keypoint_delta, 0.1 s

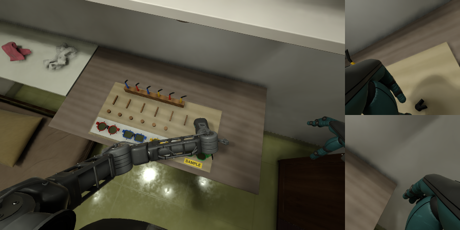R 476 480 99, 0 100 0, 30 0 96, 96, tips 15 -12 123, 21 106 124, 4 106 125, -13 107 122. L 153 763 209, 0 100 -1, 6 -1 -100, 11, tips 15 -29 124, 15 -65 125, 7 -44 74, -10 -40 66. Base. Head 17 69. Camera 821, 0 93 36, 100 0 0

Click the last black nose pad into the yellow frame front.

R500500500t500500500 L502503501501500497501500506t500500500i500499500m500500499r500500500 B500500500
